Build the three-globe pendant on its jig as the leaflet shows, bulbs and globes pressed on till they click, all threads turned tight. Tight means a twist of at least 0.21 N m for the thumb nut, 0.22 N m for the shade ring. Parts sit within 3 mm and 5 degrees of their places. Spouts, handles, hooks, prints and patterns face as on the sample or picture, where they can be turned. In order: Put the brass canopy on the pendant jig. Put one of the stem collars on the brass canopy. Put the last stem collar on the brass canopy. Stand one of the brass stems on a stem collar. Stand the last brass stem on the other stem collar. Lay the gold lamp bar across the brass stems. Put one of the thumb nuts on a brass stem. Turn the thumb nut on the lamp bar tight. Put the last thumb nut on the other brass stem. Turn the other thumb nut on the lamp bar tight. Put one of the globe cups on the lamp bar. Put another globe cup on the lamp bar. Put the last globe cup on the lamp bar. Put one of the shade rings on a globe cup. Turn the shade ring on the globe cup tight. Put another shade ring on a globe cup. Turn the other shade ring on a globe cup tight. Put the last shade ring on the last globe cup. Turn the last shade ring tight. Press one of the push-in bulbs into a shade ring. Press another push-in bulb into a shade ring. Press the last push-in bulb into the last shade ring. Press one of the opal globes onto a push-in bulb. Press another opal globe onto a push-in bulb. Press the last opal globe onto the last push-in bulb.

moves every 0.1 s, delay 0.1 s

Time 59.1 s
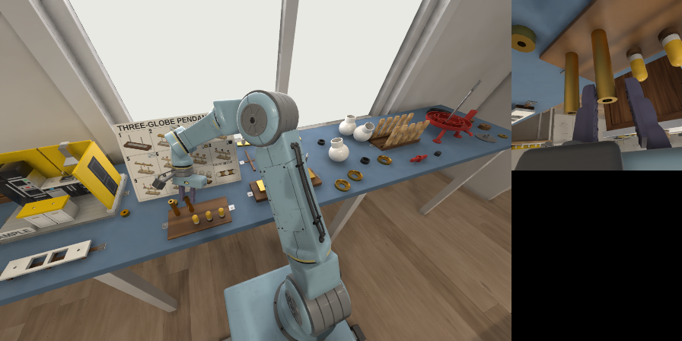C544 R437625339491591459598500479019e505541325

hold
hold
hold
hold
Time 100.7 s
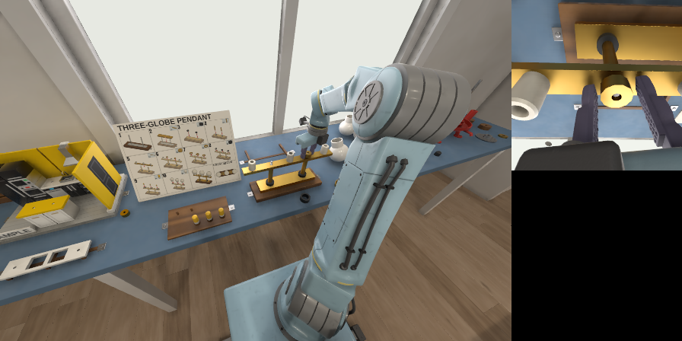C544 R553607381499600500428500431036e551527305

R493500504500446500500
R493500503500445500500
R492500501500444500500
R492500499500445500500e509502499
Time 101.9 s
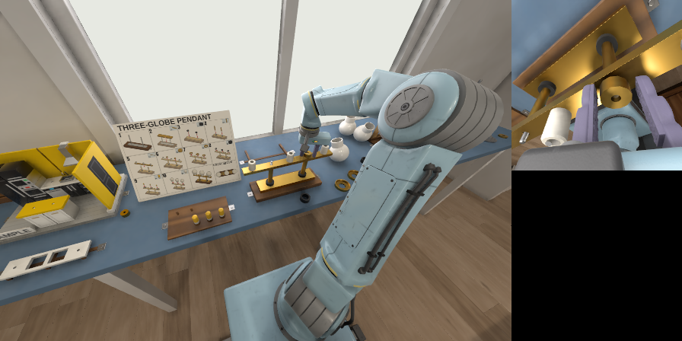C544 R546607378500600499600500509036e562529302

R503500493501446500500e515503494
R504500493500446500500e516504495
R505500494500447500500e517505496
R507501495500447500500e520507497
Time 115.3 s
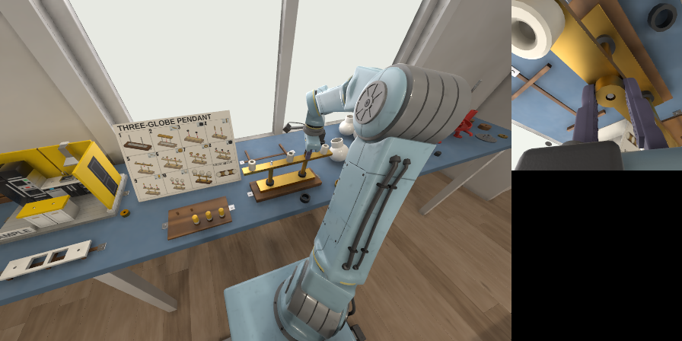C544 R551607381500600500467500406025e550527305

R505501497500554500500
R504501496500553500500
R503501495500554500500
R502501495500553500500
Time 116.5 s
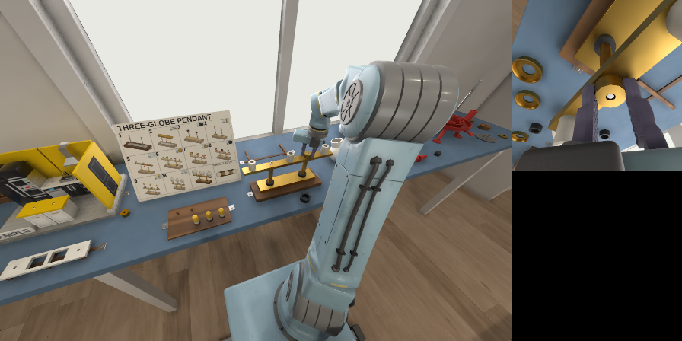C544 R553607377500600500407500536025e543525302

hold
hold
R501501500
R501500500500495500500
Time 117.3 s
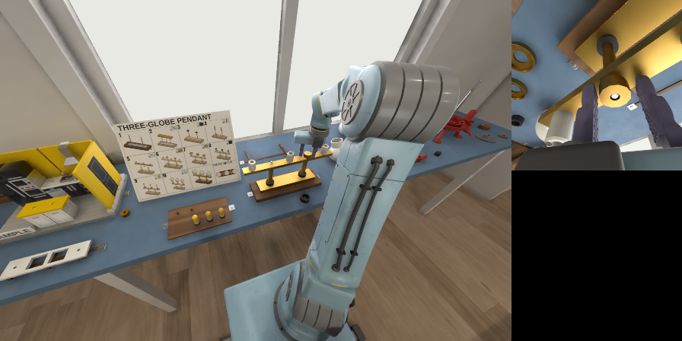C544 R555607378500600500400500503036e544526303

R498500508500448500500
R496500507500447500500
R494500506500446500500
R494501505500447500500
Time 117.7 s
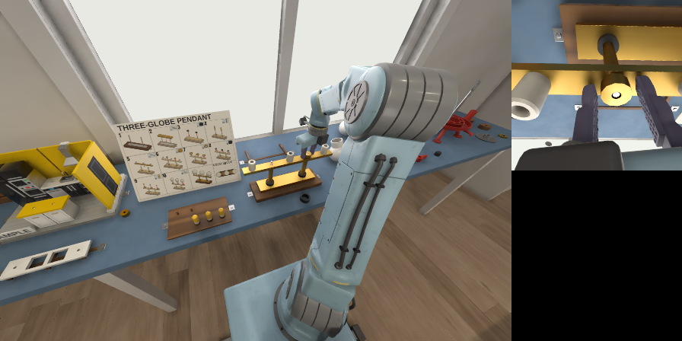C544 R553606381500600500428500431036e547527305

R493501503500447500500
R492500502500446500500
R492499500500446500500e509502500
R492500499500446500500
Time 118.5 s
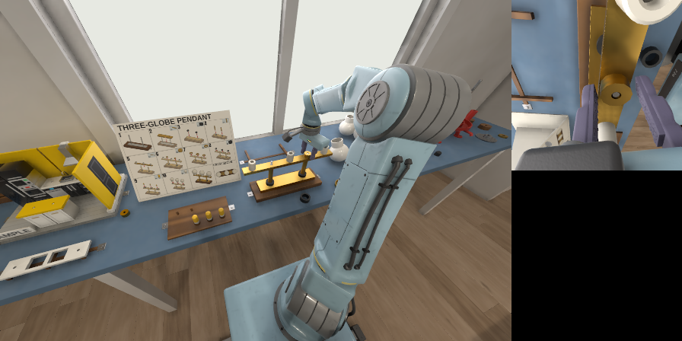C544 R547607381500600500572500431036e551527304

R497500493500446500500e509499494
R499500492500447500500e508499493
R499500492500448500500e507499493
R501500493501449500500e508500493
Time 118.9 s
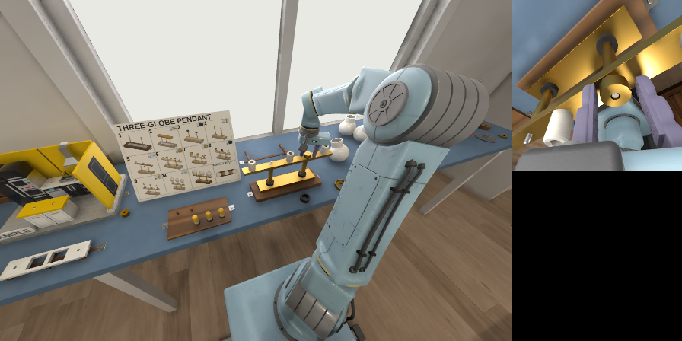C544 R546607378500600500600500503036e555527302

R503500493500449500500
R504500493500448500500
R505500494500448500500
R507500495500449500500e514502495
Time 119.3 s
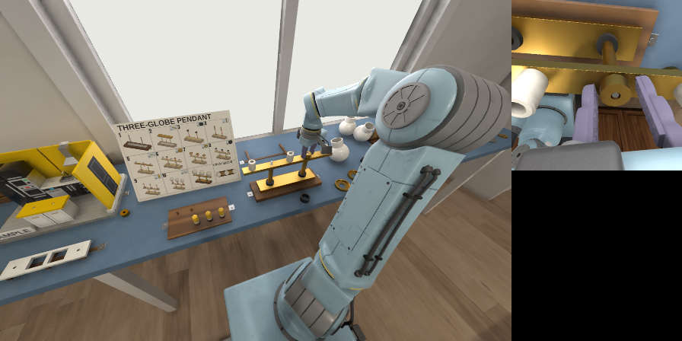C544 R547607375500600500569500573036e559527299

R507500497500449500500e518504497
R508500498500449500500
R508500500500448500500
R508500502500447500500
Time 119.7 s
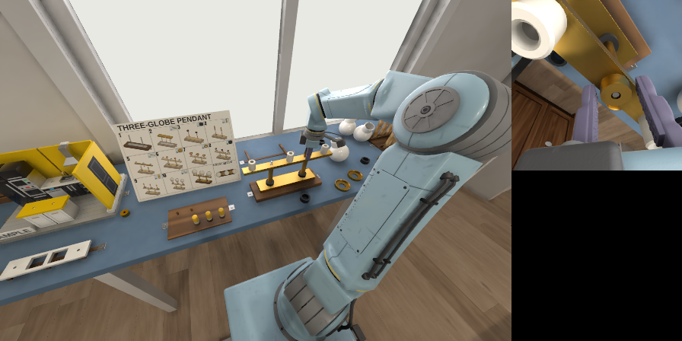C544 R551607373500600499499501600036e566529298

R507501503500446501500e524511503
R506501504500446501500e526513505
R506500505500449500500e523512506
R503500506501457500500e517511507
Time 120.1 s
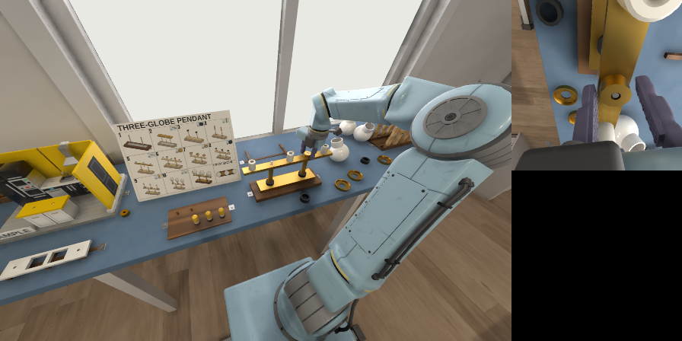C544 R553607375500600499427500568036e576534300

R500500505500468500500e512509506
R499500503500484500500
R498500502500495500472
hold
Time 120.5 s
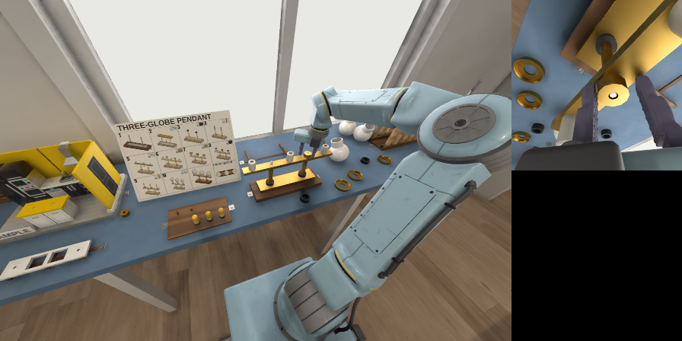C544 R554607377500600500407500536036e580537302

hold
hold
hold
hold
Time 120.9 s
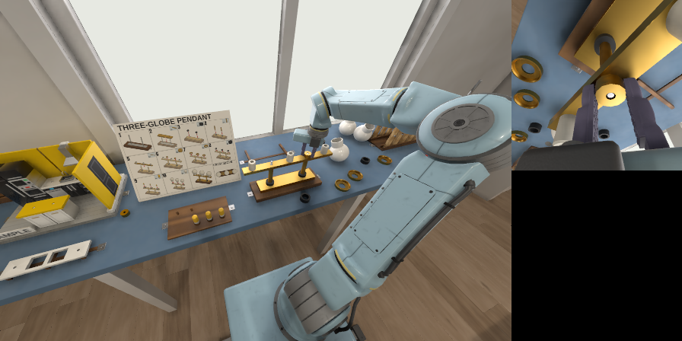C544 R553607377500600500406500535025e580537302

hold
hold
R500500498500515500500
R499500497500531500500
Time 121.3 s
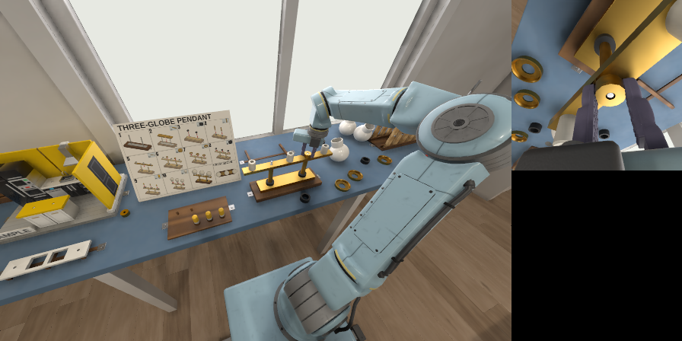C544 R553607377500600500410500543025e578536302

R498500496500543500500
R496500496500550500500
R495500496500553500500
R495500497500553500500e481491497
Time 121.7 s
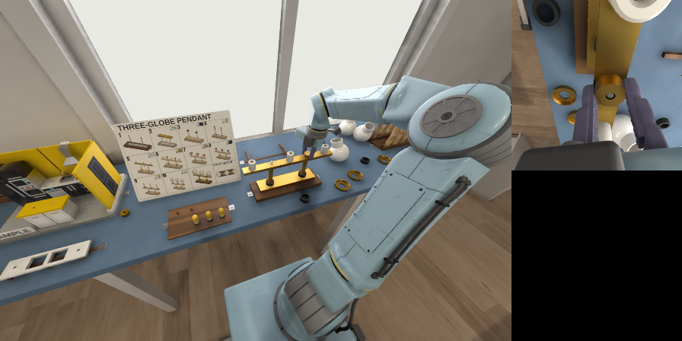C544 R552607375500600500460500592025e570531299

R494500499500554500500e483493499
R494500500500554500500
R494500501500553500500
R495500502500552500500
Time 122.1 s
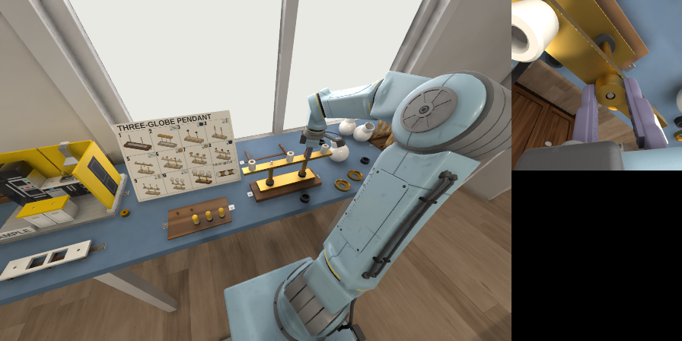C544 R549607375500600500538500592025e562528299

R495500503500552500500
R496500504500551500500
R497500505500551500500e492500505
R498500506500551500500e495501505
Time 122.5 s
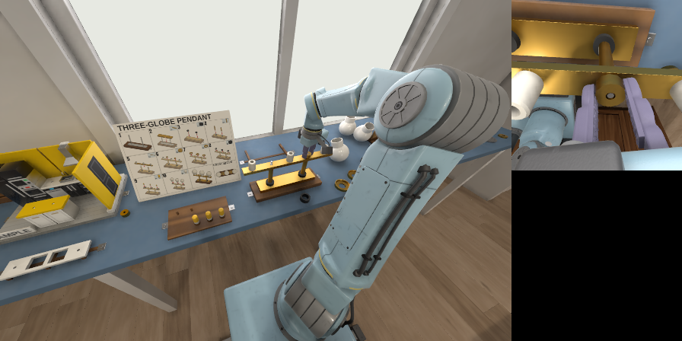C544 R548607376500600500592500539025e556527300

R499500506500551501500
R500500506500552501500
R501500506500553501500
R502500506500554501500
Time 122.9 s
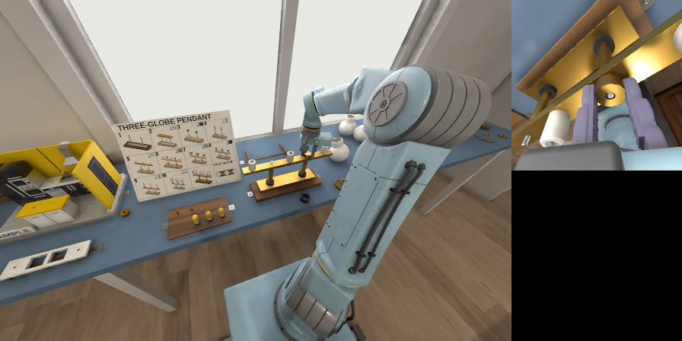C544 R547607379500600500593500463025e552527303

R503500506500554501500
R504500505500554501500e497501504
R505500504500553501500e498500503
R506500503500553501500e496500502
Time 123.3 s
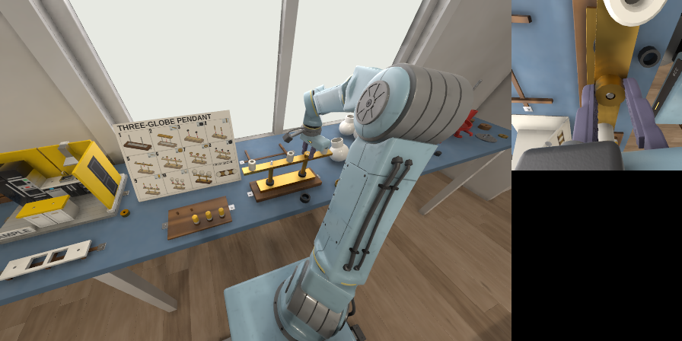C544 R549607381500600500537500407025e550527304

R506500502500554500500e495500501
R507500500500554500500
R506500499500554500500
R506500498500554500500
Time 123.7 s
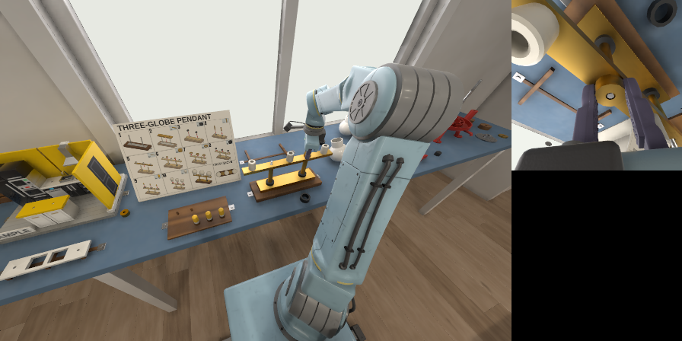C544 R552607381500600500458500409025e547527305

R505500497500553500500
R505500496500553500500
R504500495500554500500
R502500494500553500500e496497495
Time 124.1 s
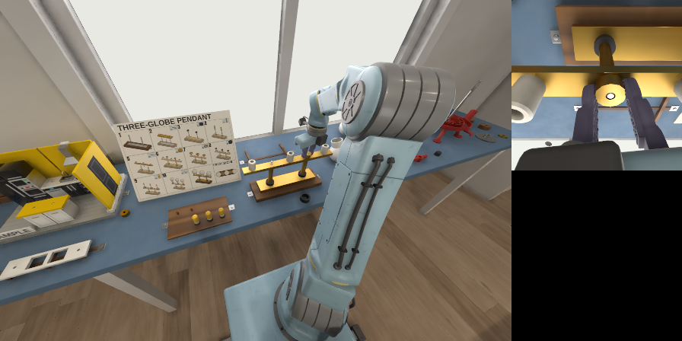C544 R553607379500600500406500467025e544526304

R501500494500550500500
R501500495500540500500
R500500496500530500500
R500500497500522500500
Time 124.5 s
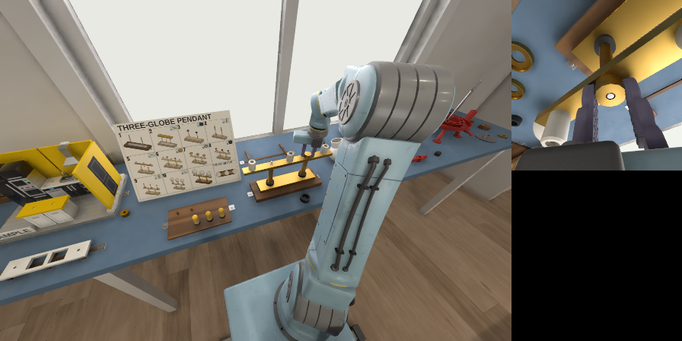C544 R553607377500600500404500527025e542525302

R500500498500513500500
hold
hold
R501500499500501500511
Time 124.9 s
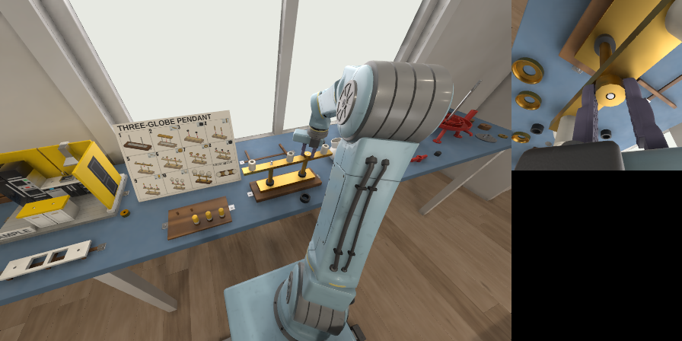C544 R553607377500600500407500537025e542525302

hold
hold
hold
hold
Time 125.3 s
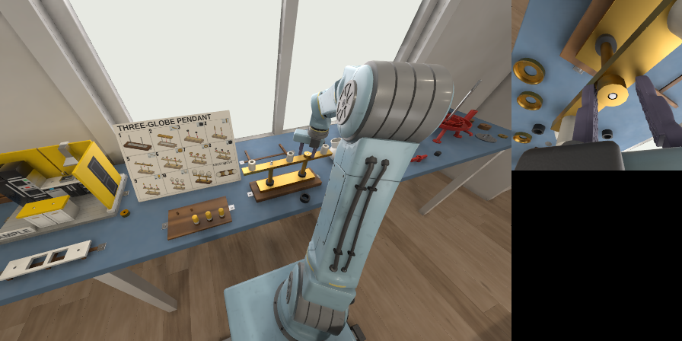C544 R554607376500600500407500538036e542525302

R501500500
R502500500500499500500
R502500500
hold
hold
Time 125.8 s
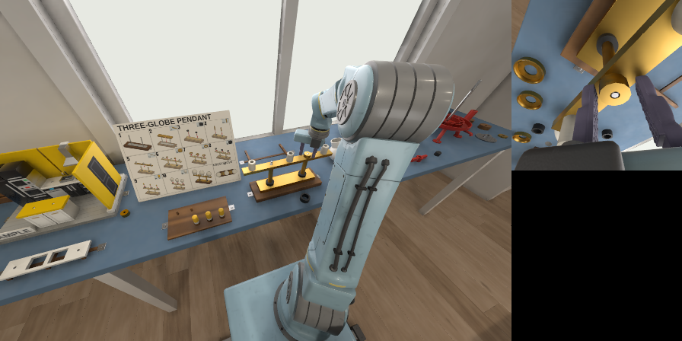C544 R554607376500600500407500537036e542525302

R500493499500499501500
R497484499500497501500
R487472497500494502500
R474466495500490504500
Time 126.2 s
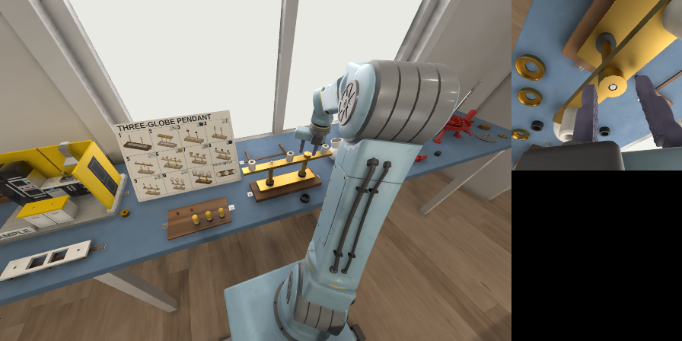C544 R552600376498600500405498533036e541524299

R459470491500487505500
R446479489500485506500
R438488488501483507500
R437495487502482507500
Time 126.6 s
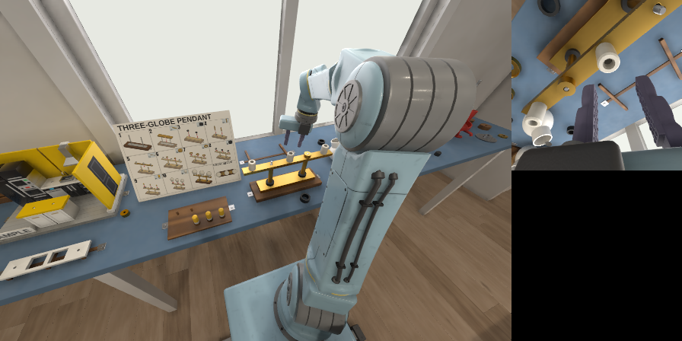C544 R530590372489599500401489511036e536522292

R437500487502481508500
R437504487502480509500
R437506487503480509500
R437508487505479509500
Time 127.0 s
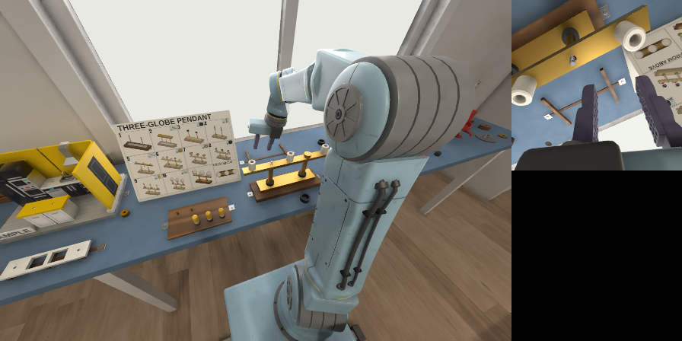C544 R503591366477597499404477481036e532521290

R437510487506478509500
R437511487506478510500
R437511487507478510500
R438513488507479510500
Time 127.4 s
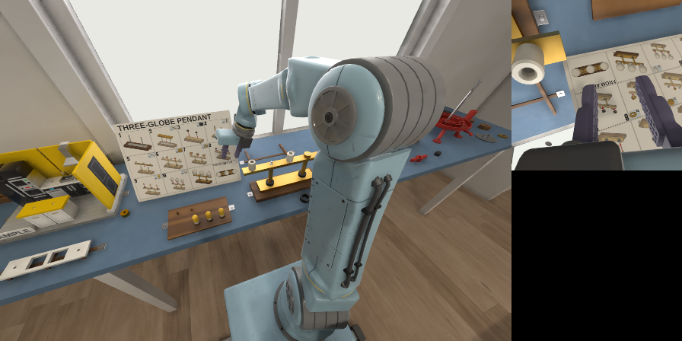C544 R475596360465594498420469449036e528522293

R439514488508479510500
R439515488509479510500
R438515488510479510500
R438515489511480510500e486511527
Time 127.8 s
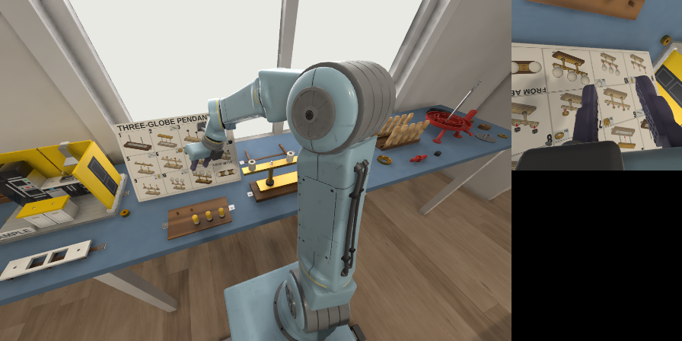C544 R448602355453588497445468423036e522525301

R439516489511481510500e485514529
R439517488511482510500e480516530
R439519488511483510500
R440519489511484510500
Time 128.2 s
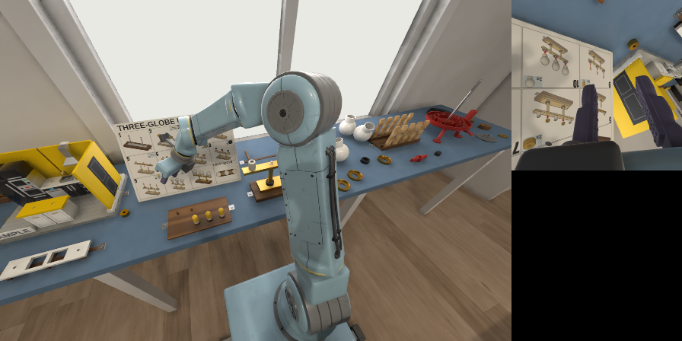C544 R422609350442582496473476407036e514532314

R440521489512485509500
R441522489512486508500
R441524489511487508500
R444526491510489507500
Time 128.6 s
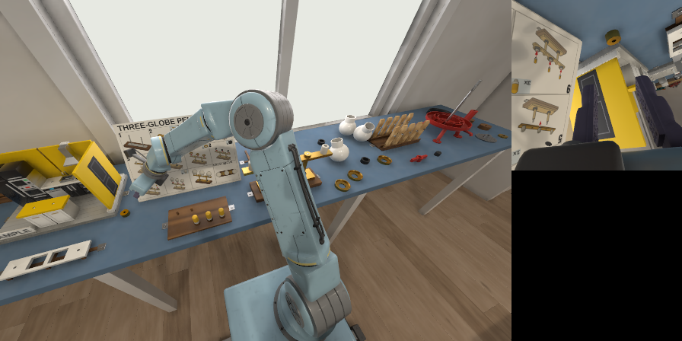C544 R396619345434575496496491401036e498543323

R449528491508491506500
R457529492507493505500
R473525497
R487519499
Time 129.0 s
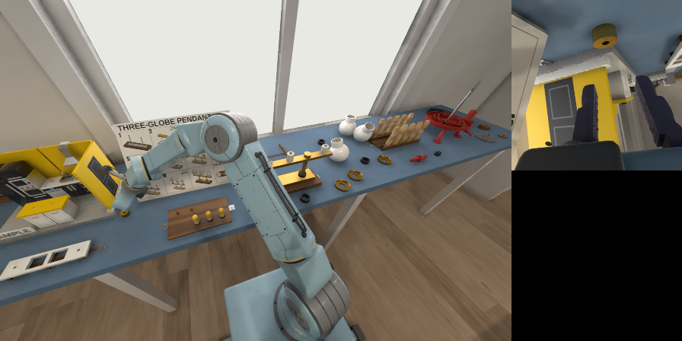C544 R378630341430571495507500400036e483554327

R496510501
hold
hold
hold
hold
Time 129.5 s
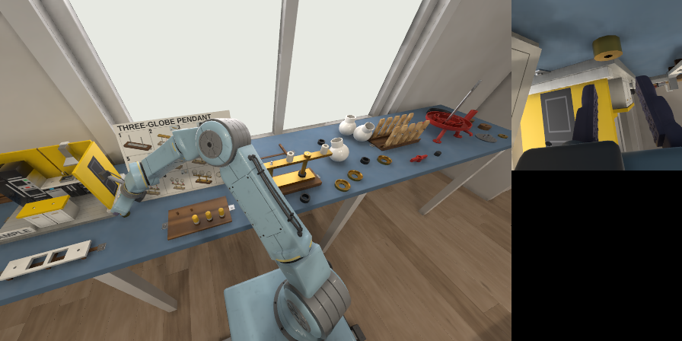C544 R377633341430571496506500400036e482556327

R499504501500497500500
R498509501500495500500e502513515
R499516501500493500500e501517518
R499519499500493501500e499518516
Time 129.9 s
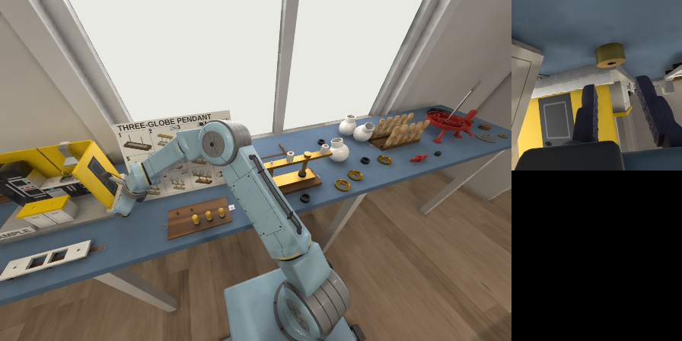C544 R376637341430571491513500401036e482561332

R499516499e499514511
R500511500500499500500
R501505498
R501502497
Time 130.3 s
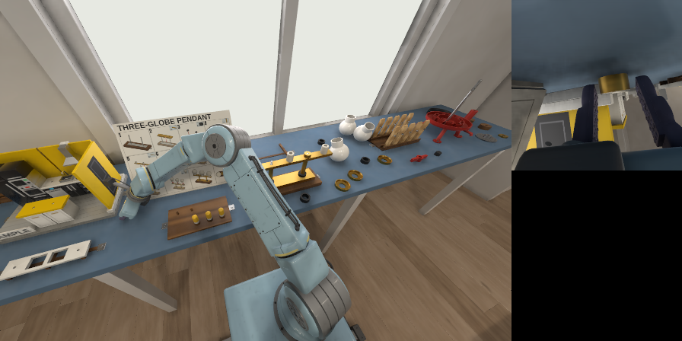C544 R376642341430571489517501401036e481565335

hold
hold
R500500500500500500472
hold
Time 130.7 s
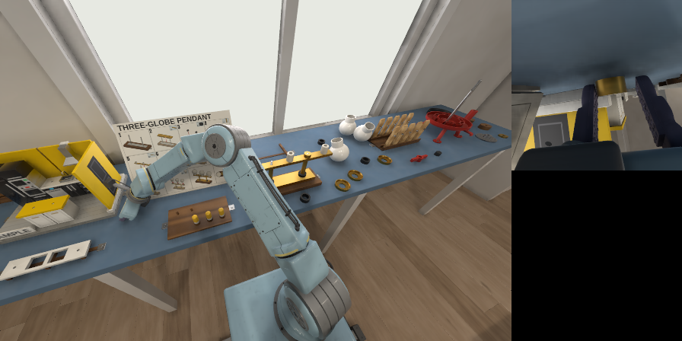C544 R376642340430571489517501401036e481564335

hold
hold
hold
hold
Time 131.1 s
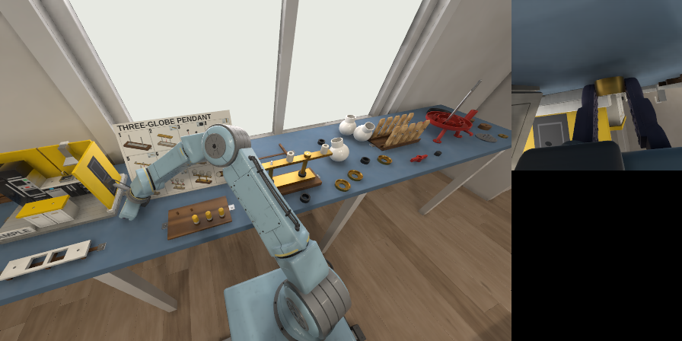C544 R376642340430571489517501401026e481564335

hold
hold
R505495501
R512488502
R523477504500499500500
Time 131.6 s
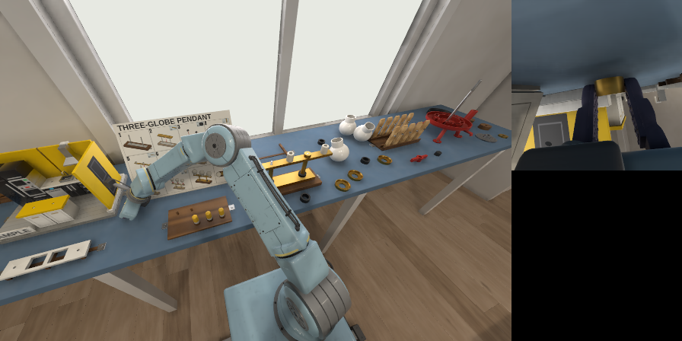C544 R378640340430571489517501401026e484562335

R533469506500497499500
R543465509500495499500
R549466510500493499500
R552467511500491499500e553482506
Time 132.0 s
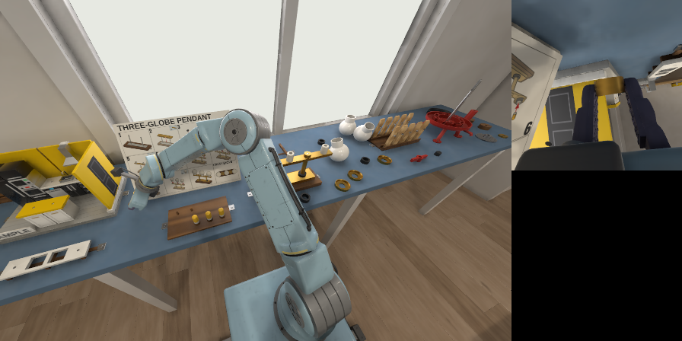C544 R393627343432571485522501402026e502551336

R553469511500490498500e552485504
R555471512500489498500e551487502
R556472512500489499500e550490499
R557474512500488499500e548492498
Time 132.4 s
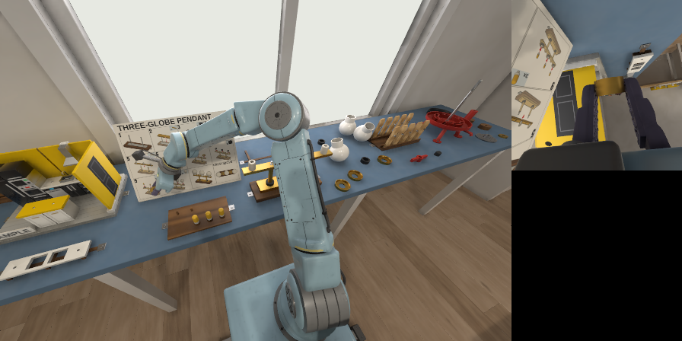C544 R417614348436573476536500407026e524546337

R557476512500487499500e546494496
R557477512500487500500e543497496
R558479513500488500500e541499495
R560480514499488500500e540501495
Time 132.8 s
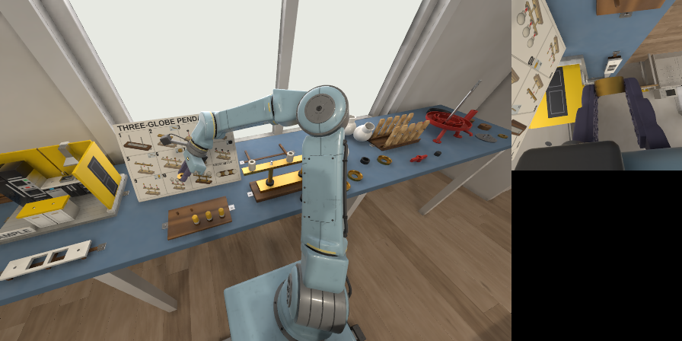C544 R441604353442573465552501415026e543544334

R560482513499487500500e537503496
R560485513499487500500e535505496
R561486514499488500500e534507497
R562488514499489500500e533509497
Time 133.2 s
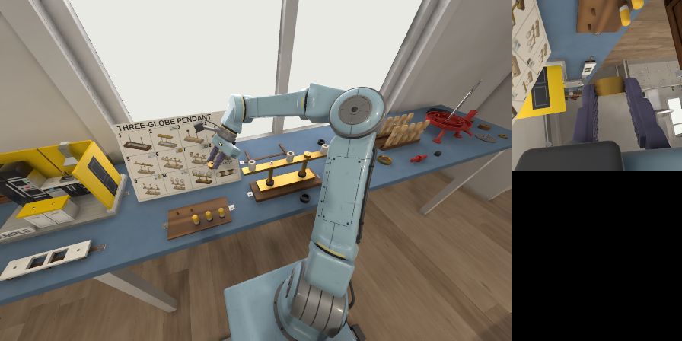C544 R467596358449573454567500425026e559545332

R562492514499489501500e532511498
R561496514499490501500e530513499
R561501515498491501500e529515500
R556508514499492501500e527516502
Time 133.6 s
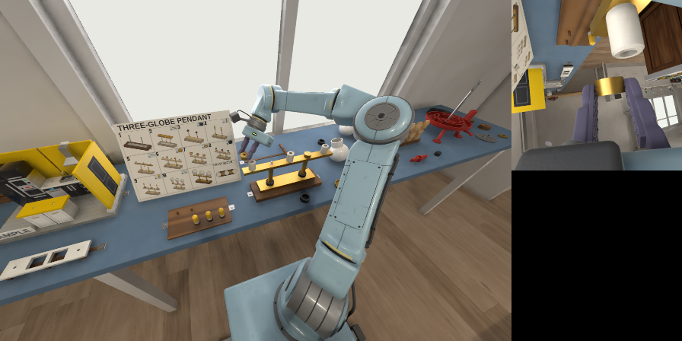C544 R494593364455571446577500436026e572550331

R548515512499494501500e524516503
R530517507499496500500e516513503
R514516503
R504510501
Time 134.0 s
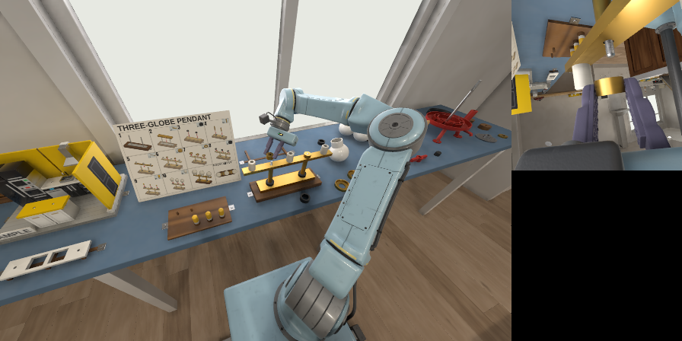C544 R511599368459570442582500442026e579556332

hold
hold
hold
R500503500
R500507500
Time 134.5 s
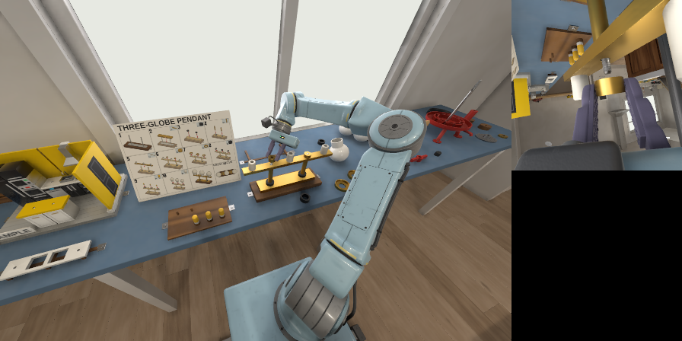C544 R511601368459570442582500442026e580556332

R500509501
R500509500
hold
R500502500
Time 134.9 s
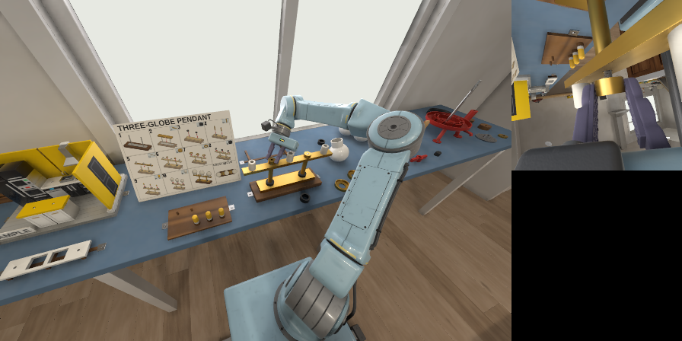C544 R511605368459570442582500442025e580557333

hold
hold
R499501501501500500511
hold
hold
